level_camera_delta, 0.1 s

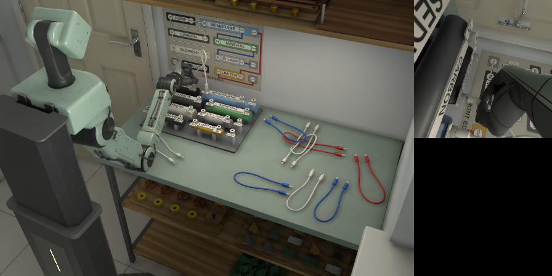R -100 1128 1757, 77 42 48, -48 -11 87, 0, tips 23 47 129, 25 63 131, 8 55 75, -13 52 68. Base. Camera 1249, -3 65 76, 100 4 0

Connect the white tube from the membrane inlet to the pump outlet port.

R500515501499500501500t503523485i505478484m500500499r500500500
